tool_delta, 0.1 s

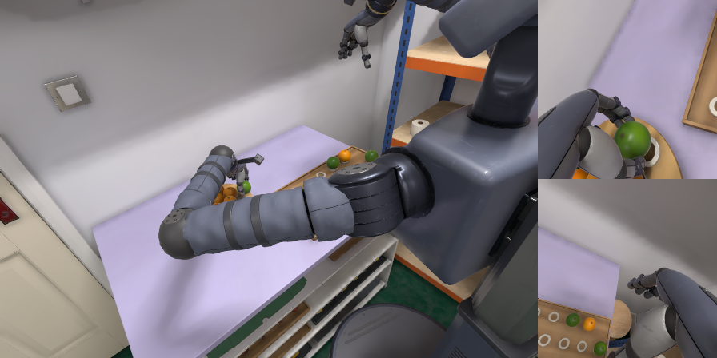R 219 253 845, 0 100 0, -38 0 92, 96, tips 15 -12 123, 21 106 124, 4 106 125, -13 107 122, -28 104 102. L -162 622 762, 0 100 0, -5 0 -100, 43, tips 15 -18 124, 23 -75 126, 6 -75 126, -10 -43 56, -22 -42 51. Base. Camera 706, -7 62 78, 99 11 0

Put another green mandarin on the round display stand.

R500500500 L496500501500499500485t501483497i499508499m500509498r500500500l500500500 B500500500
